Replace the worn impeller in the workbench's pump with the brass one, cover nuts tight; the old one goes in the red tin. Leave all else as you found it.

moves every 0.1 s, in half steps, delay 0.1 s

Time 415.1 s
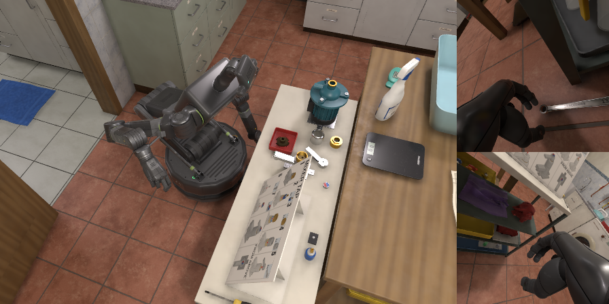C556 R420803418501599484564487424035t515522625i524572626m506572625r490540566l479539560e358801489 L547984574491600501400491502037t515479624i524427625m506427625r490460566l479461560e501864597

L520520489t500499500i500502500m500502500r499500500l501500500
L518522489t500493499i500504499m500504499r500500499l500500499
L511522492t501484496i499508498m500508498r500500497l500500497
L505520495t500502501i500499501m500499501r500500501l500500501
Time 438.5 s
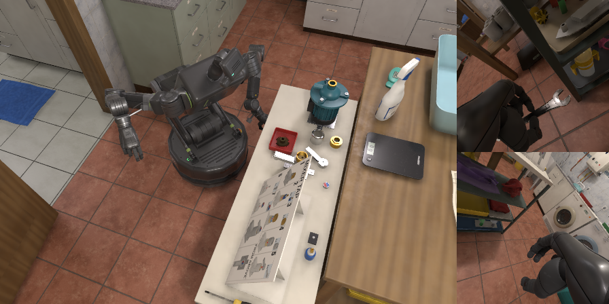C556 R387803457497599485541487410035t515522625i524572626m506572625r490540566l479539560e347801541 L543922577499600500407499536003t517467607i518443608m507455563r490458556l478458551e529826648

hold
hold
R500496500 L500496500
R500488502e497486506 L500488498e483492505
R500478502498500500500e494468511 L502478498498500500500e462484508
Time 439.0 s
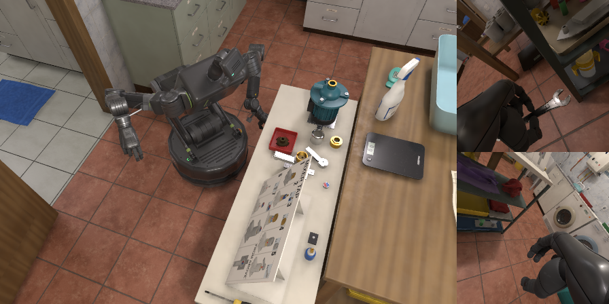C556 R387803457497599485541487410035t515522625i524572626m506572625r490540566l479539560e347801541 L543921577500600500407500536003t517467607i518443608m507455563r490458556l478458551e529826648

R500466502e489448518 L503468496e450478510
R500458502e485430520 L502460498498500498500e448472510
R500450502e483416520 L502450498e450466510
R500442502500500500500e481408519 L502442498e451460513
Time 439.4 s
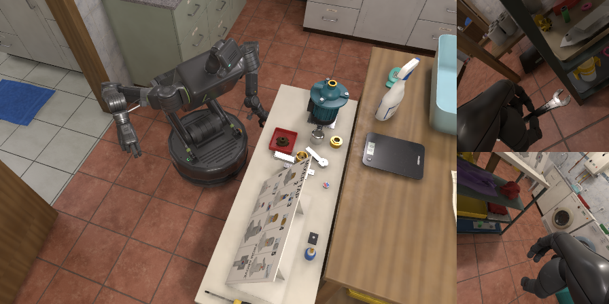C556 R387796457497599484541486410035t515522625i524572626m506572625r490540566l479539560e345793544 L543915576501600499407501536003t517467607i518443608m507455563r490458556l478458551e521822650

R500446500e481414515 L502446500e458462510
R502450498498500498500e482422511 L500452500e465466507
R502456498e480428509 L500458500500500500500e471468505
R502454500e480424509 L500454498e473466504
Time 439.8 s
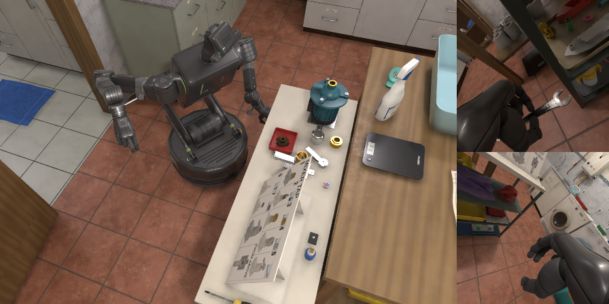C556 R387786457498599483541486410035t515522625i524572626m506572625r490540566l479539560e341776546 L543905576501600499407501536003t517467607i518443608m507455563r490458556l478458551e513815652

R502452500e479420507 L500452498e473464504
R502454500e479422503 L500456500e475464502
R502450498e478418501 L502450500e473462504
R502448498e480416501 L502446500e473460504
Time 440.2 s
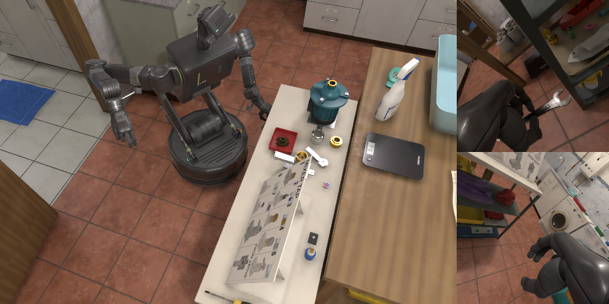C556 R387777458498599483541485410035t515522625i524572626m506572625r490540566l479539560e337762548 L543896576501600498407502536003t517467607i518443608m507455563r490458556l478458551e508809652

R502450498e480418501 L500450500e475462504
R502450498e482422499 L500452500e477462502
R502452498500500502500e482424499 L500454500e480462501
R502450498e482424497 L500450500e479460503
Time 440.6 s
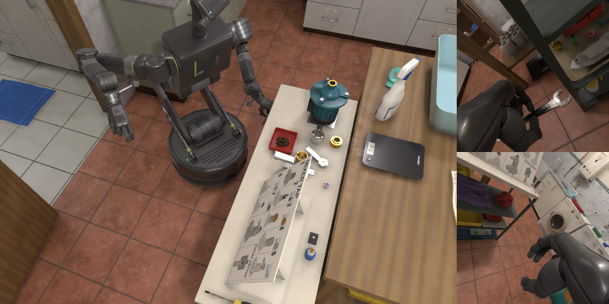C556 R387768457498599483541485410035t515522625i524572626m506572625r490540566l479539560e334746547 L543887576501600498407502536003t517467607i518443608m507455563r490458556l478458551e504801653

R502450498e484424497 L500450500e477460502
R502452498e484426497 L500452500e478462501
R502452498e486426498 L500454502e478460501
R504454499e486428498 L502452502e480460501
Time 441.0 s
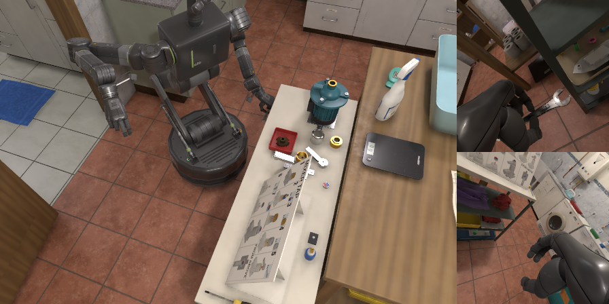C556 R387759457497599483541486410035t515522625i524572626m506572625r490540566l479539560e330732546 L543878576501600499407501536003t517467607i518443608m507455563r490458556l478458551e500794653

R502452498e488428498 L502452500e480460501
R502450498502500500500e488426498 L500450500502500502500e478460499
R503448496e490426496 L500450500e478460499
R505450497e490426496 L502450500e478460499
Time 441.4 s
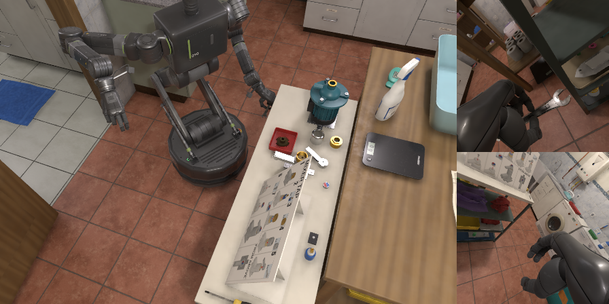C556 R387750457497599484541486410035t515522625i524572626m506572625r490540566l479539560e328718545 L543869576501600499407501536003t517467607i518443608m507455563r490458556l478458551e496787652

R504452499e492428499 L502452500e476460498
R504454499e494428501 L500454500e476460496
R502454498e496426501 L500454502e472460496
R504458499e496426501 L500458502502500500500e471462493
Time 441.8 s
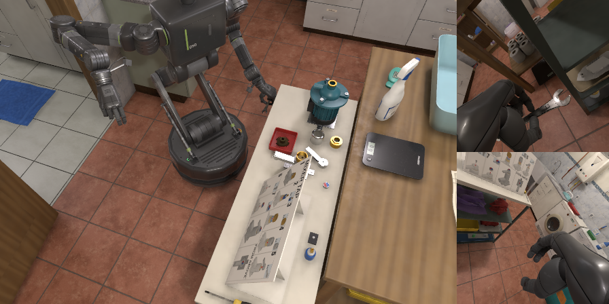C556 R387741457497599484541487410035t515522625i524572626m506572625r490540566l479539560e326704544 L543860576500600499407501536003t517467607i518443608m507455563r490458556l478458551e492779652

R504464499e496426501 L500464502e471464489
R504472499e500436502 L500474500e472472487
R504484499e501450504 L502484500e474484488
R502492498502500502500e503470505 L502494500e479496493
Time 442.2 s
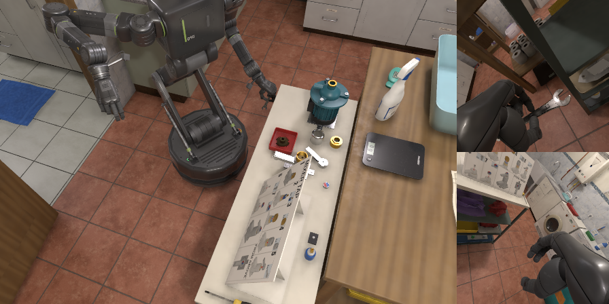C556 R387735457497599484541487410035t515522625i524572626m506572625r490540566l479539560e326690543 L543854577500600500407500536003t517467607i518443608m507455563r490458556l478458551e487773650

Re503486507 Le486500498
L502498500
hold
hold
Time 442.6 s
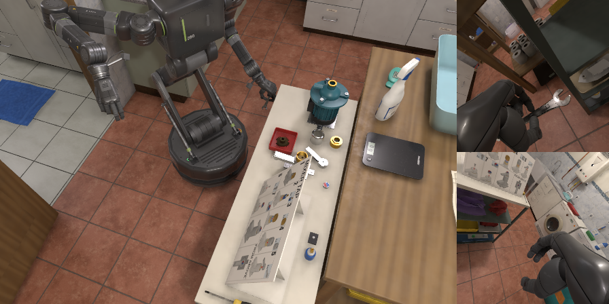C556 R387735457497599485541488410035t515522625i524572626m506572625r490540566l479539560e326686543 L543853577500600500407500536003t517467607i518443608m507455563r490458556l478458551e484773648

hold
R504498499 Le526494514
Le561488526
Le588484534
Le597482529
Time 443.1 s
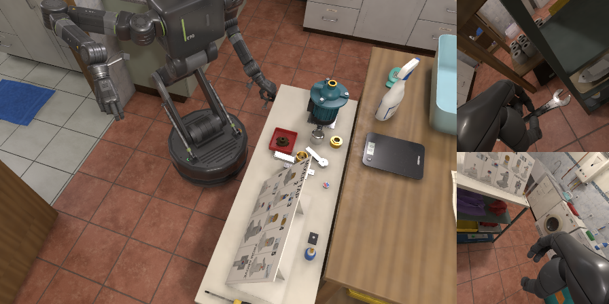C556 R387735457497599485541488410035t515522625i524572626m506572625r490540566l479539560e326686543 L542853577500600500407500536003t517467607i518443608m507455563r490458556l478458551e489772650

Le600480522
L502498498e603478512
Le603476504
L500498498500500502500e602476496
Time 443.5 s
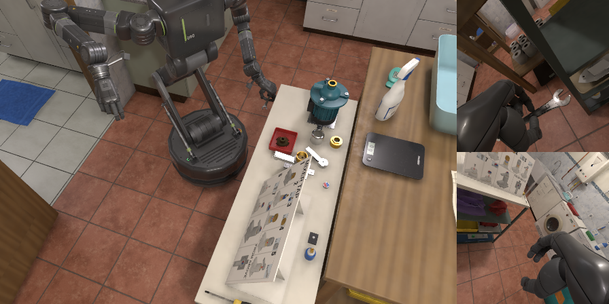C556 R387735457496599485541488410035t515522625i524572626m506572625r490540566l479539560e326686543 L543853577501600500407501536003t517467607i518443608m507455563r490458556l478458551e507768655

Le599476489
Le594476483
Le589476476
Le584476469
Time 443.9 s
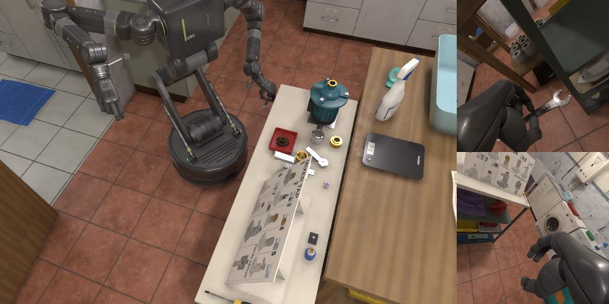C556 R387735457496599485541488410035t515522625i524572626m506572625r490540566l479539560e326686543 L542853577500600500407500536003t517467607i518443608m507455563r490458556l478458551e526764653

Le578478466
Le573480463
Le565480462
hold
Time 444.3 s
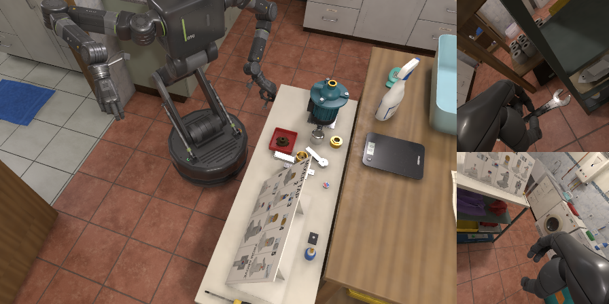C556 R387735457496599485541488410035t515522625i524572626m506572625r490540566l479539560e326686543 L542853577500600500407500536003t517467607i518443608m507455563r490458556l478458551e541760647

hold
L500500500
hold
hold
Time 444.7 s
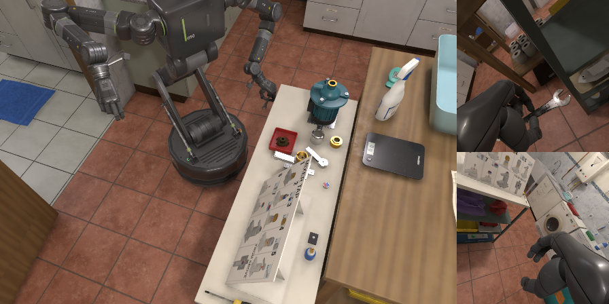C556 R387735457496599485541488410035t515522625i524572626m506572625r490540566l479539560e326686543 L543853577500600500407500536003t517467607i518443608m507455563r490458556l478458551e545759644

L515484504
L529466509500500498500
L542450515e539450512
L546446517498500498500e543442513
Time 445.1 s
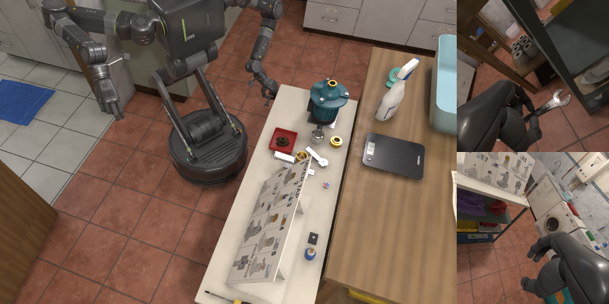C556 R387735457496599485541488410035t515522625i524572626m506572625r490540566l479539560e326686543 L546850578501600500407501536003t517467607i518443608m507455563r490458556l478458551e547756645

L552442518498500498500t501495498i501506496r500499500
L552440518498500498500
L550440516501500496500
L550442516501500496500
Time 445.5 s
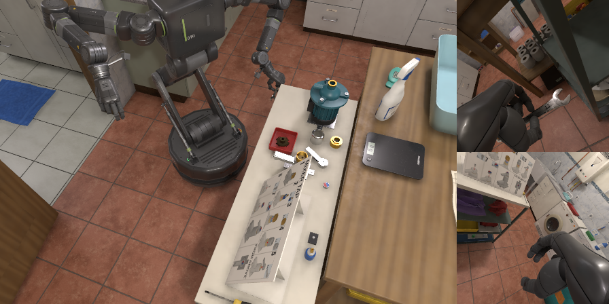C556 R387734457496599485541488410035t515522625i524572626m506572625r490540566l479539560e326686543 L555839582502600499407503536003t518467607i519443607m507455563r490457556l478458550e555744648

L551440512
L553440508498500498500
L552440502498500498500
L551440498499500496500
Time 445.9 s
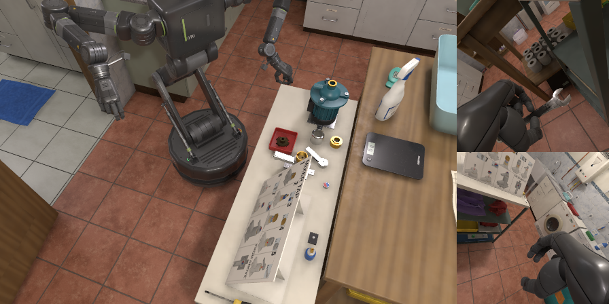C556 R387734457496599485541488410035t515522625i524572626m506572625r490540566l479539560e326686543 L564828584504600498407505536003t518467608i519444607m507455562r490457556l478458550e562731649

L552438494
L550438490498500498500
L553440486498498498500t501493496i501504498
L551442484
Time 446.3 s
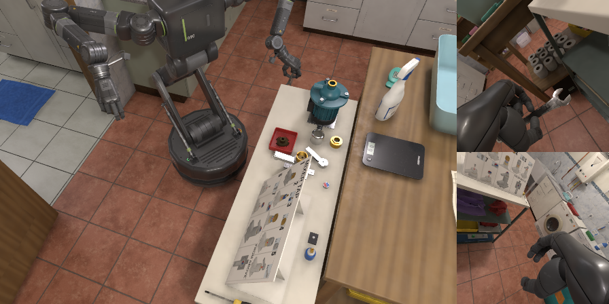C556 R387734457496599485541488410035t515522625i524572626m506572625r490540566l479539560e326686543 L574816584506600498407507536003t518467608i519444607m507455562r490457556l478458550e566717647

L551442482501500496500
L550438482
L546436481499500496500
L541434482
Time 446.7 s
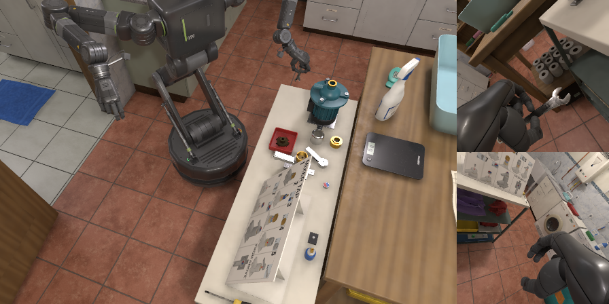C556 R387734457496599485541488410035t515522625i524572626m506572625r490540566l479539560e326686543 L584805581508600498407509536003t519467607i519443607m507455562r490457556l478458550e569706645

L535430483
L529426484
L518424487
L512424488
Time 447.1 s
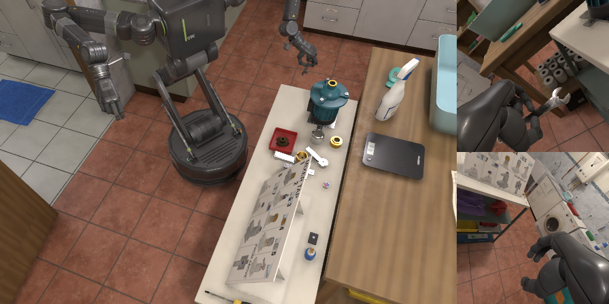C556 R387734457496599485541488410035t515522625i524572626m506572625r490540566l479539560e326686543 L590792578509600497407510535003t519467607i519443607m507455562r490457556l478458550e569693643

L506426489
L502432490
L499440492
L501454494
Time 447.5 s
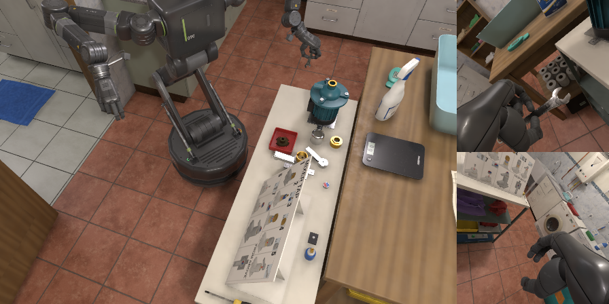C556 R387734457496599485541488410035t515522625i524572626m506572625r490540566l479539560e326686543 L591779576509600497407510535003t519467607i519443607m507455562r490457556l478458550e566678641

L501472496
L501488496
hold
hold
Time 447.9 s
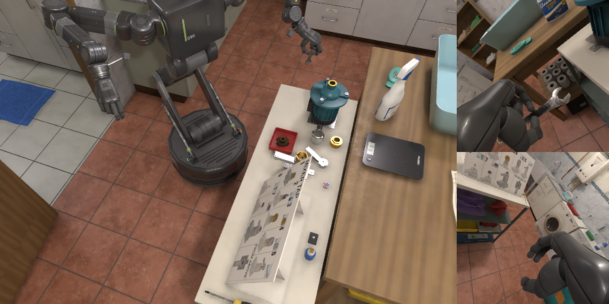C556 R387734457496599485541488410035t515522625i524572626m506572625r490540566l479539560e326686543 L590774576509600497407510535003t519467607i519443607m507455562r490457556l478458550e563672640

Lt500493496i500504499
hold
hold
L503500496
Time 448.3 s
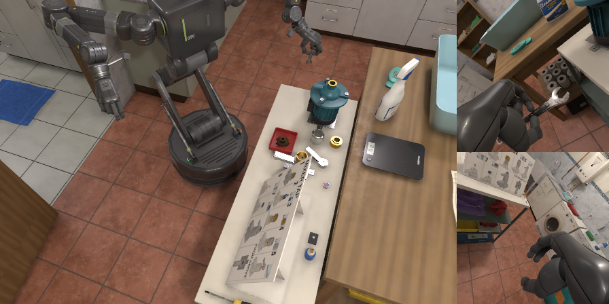C556 R387734457496599485541488410035t515522625i524572626m506572625r490540566l479539560e326686543 L590774576509600497407510535003t518467607i518443608m507455562r490457556l478458550e563672640

hold
hold
hold
L498476502500504498500
L493454507500506498500
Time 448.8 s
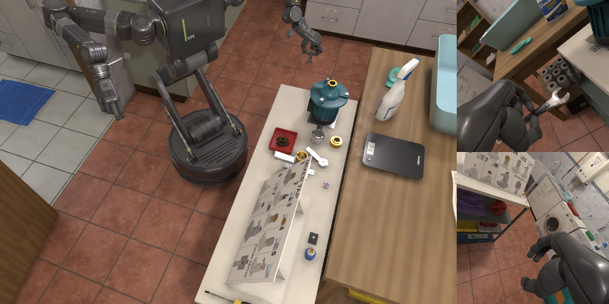C556 R387734457496599485541488410035t515522625i524572626m506572625r490540566l479539560e326686543 L591774576509600497407510535003t518467607i518443608m507455562r490457556l478458550e563672640

L491432509500508500500
L486426510500508502500e438410496
L488420510500510502500e424404492
L488420512501510504500e416406491
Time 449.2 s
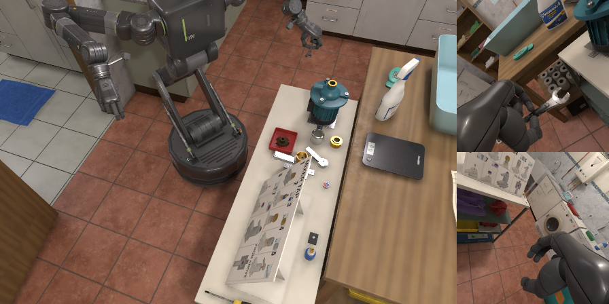C556 R387734457496599485541488410035t515522625i524572626m506572625r490540566l479539560e326686543 L589764577509599496409510539003t518467607i518443609m507455562r490457556l478458550e555660640

L490420513501512506500e409420498
L490418511501512506500e407430501
L490424511500510502500e411450512
L491428509500508498500e420476534
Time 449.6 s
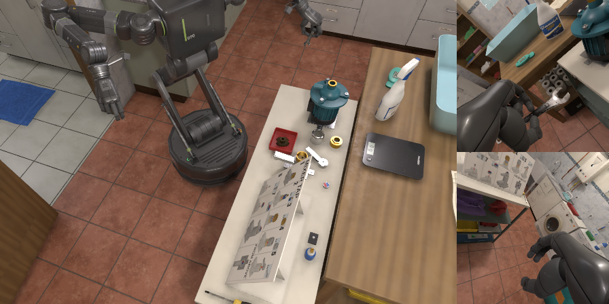C556 R387734457496599485541488410035t515522625i524572626m506572625r490540566l479539560e326686543 L587749580506600496412508546003t518467607i518443609m507455562r490457556l478458550e539644639

L491440509498506498500e437502555
L495452507498506498500e454516558
L497472504500504500500e476514539
hold
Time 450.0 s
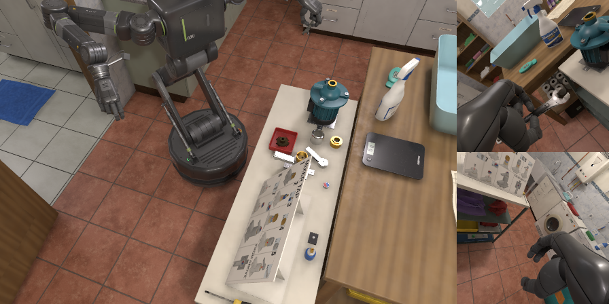C556 R387734457496599485541488410035t515522625i524572626m506572625r490540566l479539560e326686543 L584737582508600495414509550003t518467607i518443609m507455562r490457556l478458550e527643647

hold
hold
hold
B502498501
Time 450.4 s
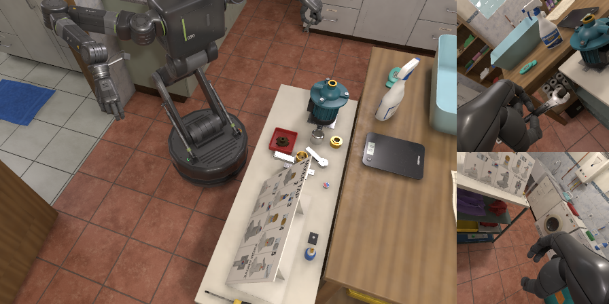C556 R387734457496599485541488410035t515522625i524572626m506572625r490540566l479539560e326686543 L584736582507600495414509551003t518467607i518443609m507455562r490457556l478458550e526644649

B509494504
B519487508
B530479511
L500498486 B539473515
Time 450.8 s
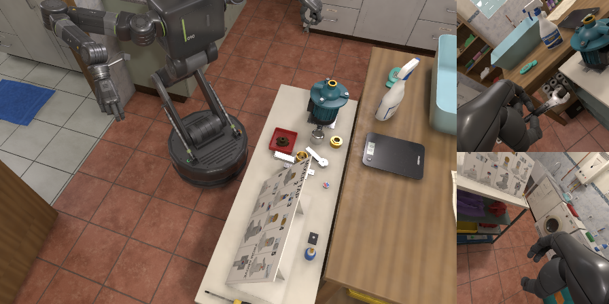C556 R389734453497599484542487410035t515522625i524572626m506572625r490540566l479539560e326686537 L584736581508600494414509550003t518467607i518443609m507455562r490457556l478458550e525644646

B547468518
Lt499494497i501505497 B552465520
B555462521
B557461522
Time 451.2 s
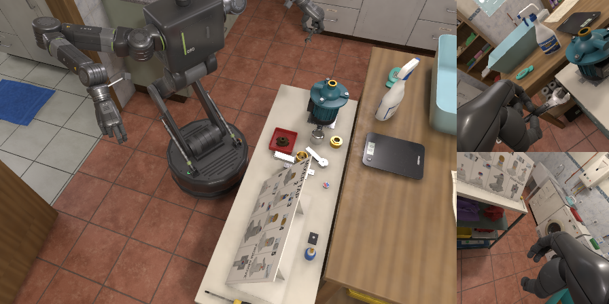C556 R395735427497599485546488412035t515522625i524572626m506572625r490540566l479539560e328686509 L584736563508600496411509546003t518467607i518442609m507455562r490457556l478458550e522643627

B556462522
B552465520
B547468519
B540472516
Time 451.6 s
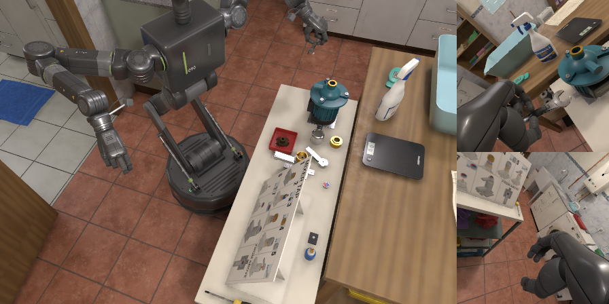C556 R404735395498599485552488415035t515522625i524572626m506572625r490540566l479539560e333686475 L584736543508600496409509540003t517466607i518442609m507455562r490457556l478458550e518643604

B532478513
B523484509
B513491505
hold
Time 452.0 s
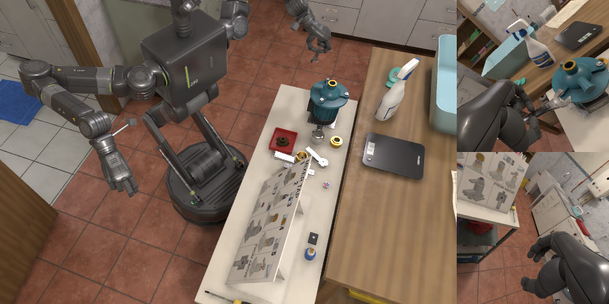C556 R411735377499599485555488417035t515522625i524572626m506572625r490540566l479539560e337686453 L585736532508600497407509536003t517466607i518442609m507455562r490457556l478458550e517643589

hold
hold
hold
hold
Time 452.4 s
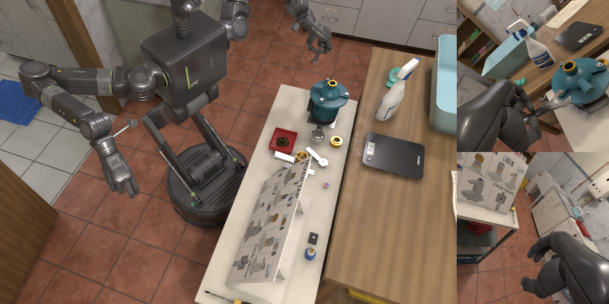C556 R411734377499599484555487418035t515522625i524572626m506572625r490540566l479539560e337686452 L585736532508600496407509536003t517466607i518442609m507455562r490457556l478458550e517643588

Lt501495497i501506496
hold
hold
hold
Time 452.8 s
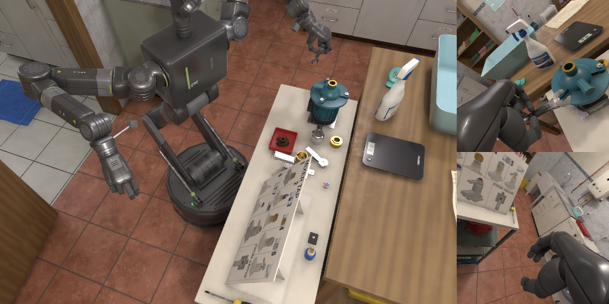C556 R412735376499599485555488417035t515522625i524572626m506572625r490540566l479539560e337686451 L586736531508600496407509536003t517467607i518442608m507455562r490457556l478458550e517643588

hold
hold
L493508493502520500500e498506510
L485516490502538502500e499506506
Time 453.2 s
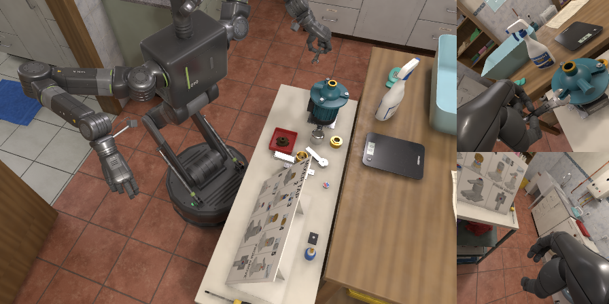C556 R411734376499599484555488417035t515522625i524572626m506572625r490540566l479539560e337686451 L586736532508600496407509536003t518467607i518442608m507455562r490457556l478458550e517643588

L482518489502544502500e500498498
L485516490502538502500e504492488
L489512490502534500500e505506505
L491512491502532500500e505542543
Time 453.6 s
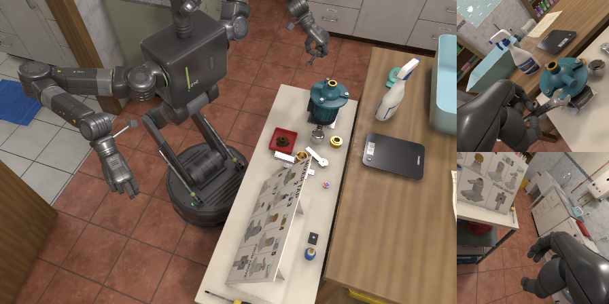C556 R411734376499599484555488417035t515522625i524572626m506572625r490540566l479539560e337686451 L582739530506600496418507557003t518467607i518442608m507455562r490457556l478458550e517643588

L487516490500538500500e508594590
L480522487502552500500e514640614
L474528484502566500500e524654601
L471530479502574500500e533640570
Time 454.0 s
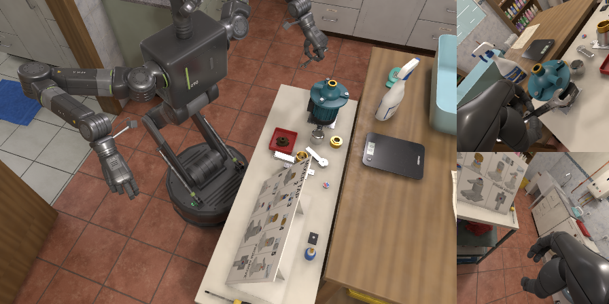C556 R411735376499599485555488417035t515522625i524572626m506572625r490540566l479539560e337686451 L579742528505600495435507575003t518467607i518442608m507455562r490457556l478458550e519658601

L469534477500578502500e540616541
L469540479500578500500e544594519
L472550485500572500500
L474566496502560498500
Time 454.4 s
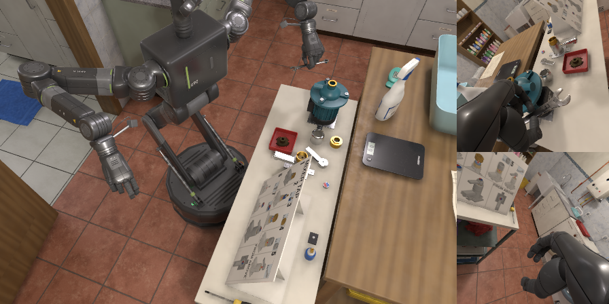C556 R412734376499599484555488417035t515522625i524572626m506572625r490540566l479539560e337686451 L574748524501600493478507597003t518467607i518442608m507455562r490457556l478458550e527681611

L481580507502544500500
L487590516504526499500
L497590520504510499500
L499592520506502499500
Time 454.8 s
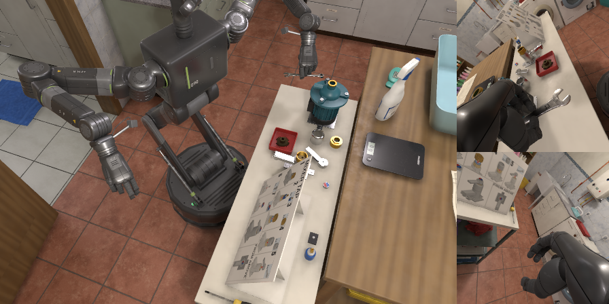C556 R412734376499599484555488417035t515522625i524572626m506572625r490540566l479539560e337686451 L569763525499600494509506599003t518467607i518442608m507455562r490457556l478458550e534690610

L500590514506500499500
L499586508506500499500
L500580502
L500566500504500499500
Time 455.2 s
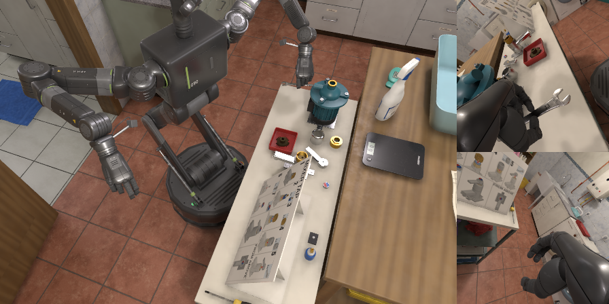C556 R411734376499599484555488417035t515522625i524572626m506572625r490540566l479539560e337686451 L569780528500600498510502599003t518467607i518442608m507455562r490457556l478458550e539692608

L502552500
L502536498
L500528498
L500522498
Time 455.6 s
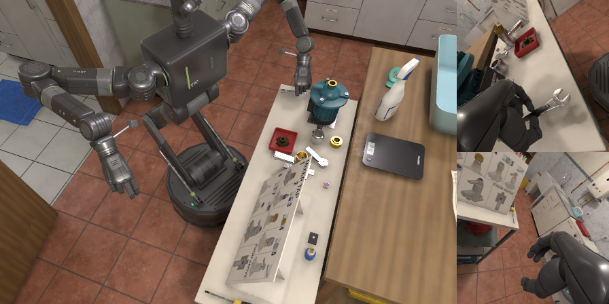C556 R412734376499599484555488417035t515522625i524572626m506572625r490540566l479539560e337686451 L569791529500600500510500599003t518467607i518442608m507455562r490457556l478458550e545696605

L500522498
L500520498
L500518498
L500510498
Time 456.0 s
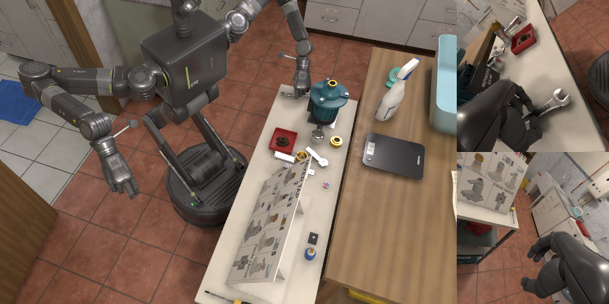C556 R412734376499599484555488417035t515522625i524572626m506572625r490540566l479539560e337686451 L569795529500600500510500599003t518467607i518442608m507455562r490457556l478458550e547697603

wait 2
Lt501496498i501505497
Lt500498499i500502499
Lt500501500i500499500
hold
